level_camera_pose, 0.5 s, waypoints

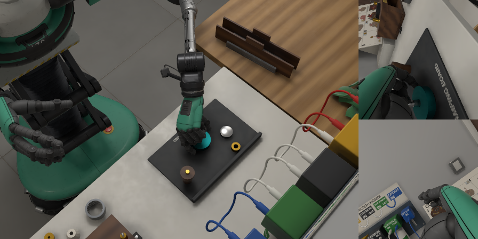R -218 716 383, 99 12 0, 4 -33 -94, 96, tips 15 -12 123, 21 106 124, 4 106 125, -13 107 122, -28 104 102. L 57 1102 544, 47 84 -26, 51 -2 86, 46, tips 15 -5 125, 15 -89 125, 6 -43 73, -10 -41 65, -22 -39 58. Base. Camera 1128, 0 88 48, 100 0 0
R446679346599512500504467406096t500500500i500500500m500500500r500500500l500500500 L514775386547584474551498586046t500500500i500500500m500500500r500500500l500500500 B500500500

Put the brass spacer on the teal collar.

L527766383545583466562498578046i500501500m500500501r500500501
